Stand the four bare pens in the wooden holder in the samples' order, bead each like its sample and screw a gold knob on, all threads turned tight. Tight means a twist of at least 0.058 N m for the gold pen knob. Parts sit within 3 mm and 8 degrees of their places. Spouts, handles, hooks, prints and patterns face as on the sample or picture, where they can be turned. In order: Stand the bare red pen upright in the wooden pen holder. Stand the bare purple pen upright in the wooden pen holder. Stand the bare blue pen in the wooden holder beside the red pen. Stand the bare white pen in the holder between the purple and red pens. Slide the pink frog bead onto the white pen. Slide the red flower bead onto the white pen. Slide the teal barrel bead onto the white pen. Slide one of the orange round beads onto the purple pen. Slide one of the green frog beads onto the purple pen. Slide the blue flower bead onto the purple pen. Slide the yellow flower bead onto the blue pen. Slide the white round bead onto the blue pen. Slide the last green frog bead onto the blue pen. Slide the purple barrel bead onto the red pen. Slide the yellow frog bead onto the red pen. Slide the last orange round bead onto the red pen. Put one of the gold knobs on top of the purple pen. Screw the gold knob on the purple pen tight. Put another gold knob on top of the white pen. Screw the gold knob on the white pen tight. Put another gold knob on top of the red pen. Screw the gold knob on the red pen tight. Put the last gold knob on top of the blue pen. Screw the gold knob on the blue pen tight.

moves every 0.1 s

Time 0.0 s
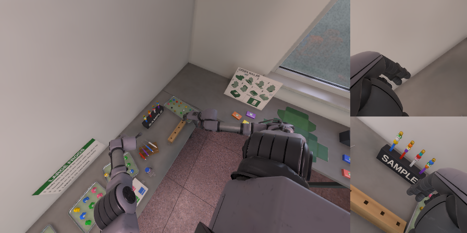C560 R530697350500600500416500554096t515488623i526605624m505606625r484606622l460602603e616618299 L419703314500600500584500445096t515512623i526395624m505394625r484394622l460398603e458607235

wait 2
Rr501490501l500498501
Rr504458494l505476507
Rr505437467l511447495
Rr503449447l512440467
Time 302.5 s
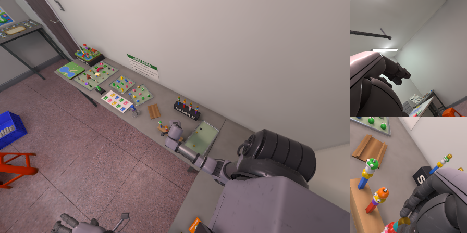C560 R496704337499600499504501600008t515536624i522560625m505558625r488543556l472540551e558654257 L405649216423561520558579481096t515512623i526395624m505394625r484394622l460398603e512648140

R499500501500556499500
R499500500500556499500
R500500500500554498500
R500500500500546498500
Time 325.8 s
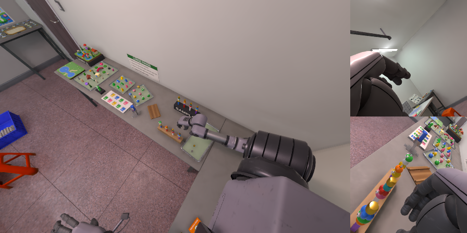C560 R515704340501600500414500551020t515530624i522564625m505564625r489540566l473537559e599640280 L405649216423561520558579481096t515512623i526395624m505394625r484394622l460398603e512648140

R519510504500482500500m500501500
R519511503500482501500
R519511503499481501500
R518510503500481500500
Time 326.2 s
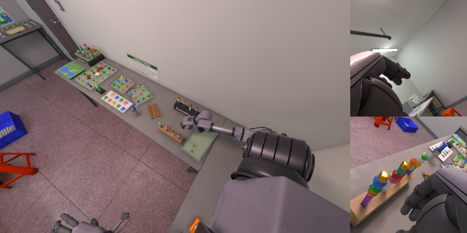C560 R523708341500600500403500526022t515528624i522566626m505565625r489540566l473538559e607631290 L405649216423561520558579481096t515512623i526395624m505394625r484394622l460398603e512648140

R518510503500482500500
R519511502499482500500
R519511504499481500500
R518511504500481500500
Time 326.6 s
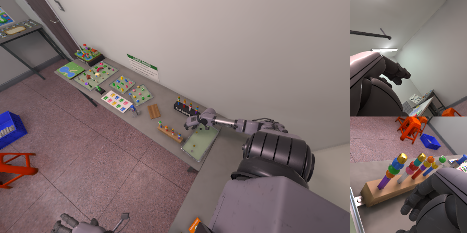C560 R531713343500600500400500500022t515528624i522566626m505565625r489540566l473538559e608624298 L405649216423561520558579481096t515512623i526395624m505394625r484394622l460398603e512648140

R517511503500481500500
R518511502500481500500
R517511503500481500500
R518511503500481500500
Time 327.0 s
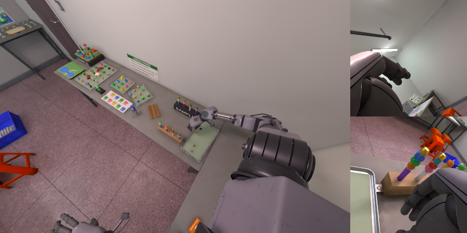C560 R539718344500600501404500473022t515528624i522566626m505565625r489540566l473538559e606623303 L405649216423561520558579481096t515512623i526395624m505394625r484394622l460398603e512648140

R517512503500481500500
R517512503500481499500
R516513503500481499500
R514513503500482500500
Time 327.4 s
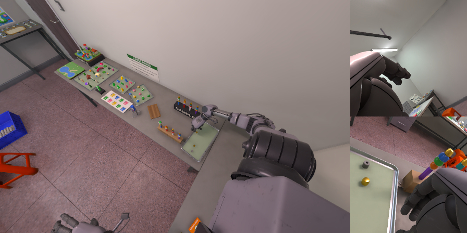C560 R546723345500600501415500448022t515528624i522566626m505565625r489540566l473538559e600626305 L405649216423561520558579481096t515512623i526395624m505394625r484394622l460398603e512648140

R512512502499484500500
R508510501500488499500
R504508501500491499500
R502504500
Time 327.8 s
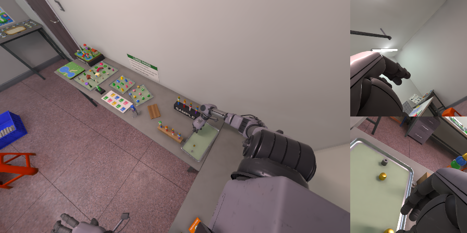C560 R548727345500600500424500435022t515528624i522566626m505565625r489540566l473538559e593630306 L405649216423561520558579481096t515512623i526395624m505394625r484394622l460398603e512648140

hold
hold
hold
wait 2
R500505500
